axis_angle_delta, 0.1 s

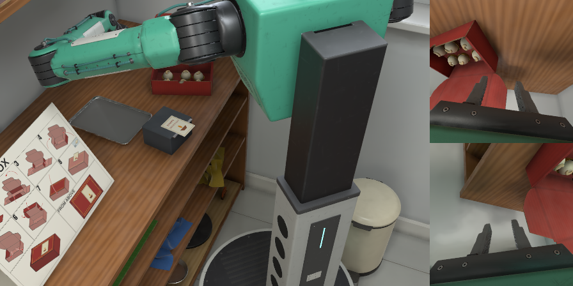R 601 -82 976, 75 10 -65, -10 99 4, 38. L 671 285 961, 33 -49 -81, 81 59 -3, 52. Base. Camera -883 567 1999, 68 -25 -69, -35 -94 -1

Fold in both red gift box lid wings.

right position: 0.0 0.0 0.0
left position: 3.1 1.2 0.7; rotation: -0.55 -0.54 -0.64 7.1
base: 0.0 0.0 0.0
